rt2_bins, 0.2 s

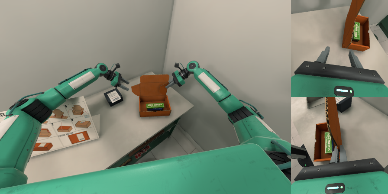R 642 -253 179, 4 70 -71, 100 -5 0, 4. L 696 42 173, -5 -71 -71, -100 7 0, 62. Base. Head -9 49. Camera 133 -11 673, 65 -10 -75, -15 -99 0

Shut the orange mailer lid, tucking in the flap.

0 128 128 128 128 128 128 255 134 110 128 128 128 128 111 128 128 128 128 128
